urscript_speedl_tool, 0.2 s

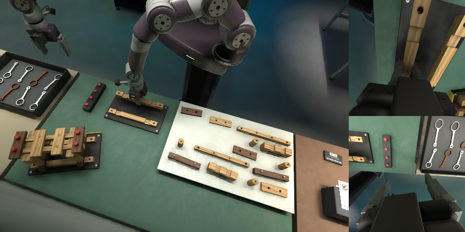R -490 595 629, 0 100 0, -100 0 4, 94. L -140 808 522, 0 100 0, -29 0 -96, 24. Base. Camera 819, 5 88 47, 100 -5 0

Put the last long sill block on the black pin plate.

speedl(in_tool([0.000, 0.000, 0.000, 0.00, 0.00, 0.00]), a=5) # right
rq_move(0) # right
speedl(in_tool([0.001, 0.000, 0.036, 0.00, 0.00, 0.00]), a=5) # left
rq_move(213) # left
set_base([0.000, 0.000, 0.00])
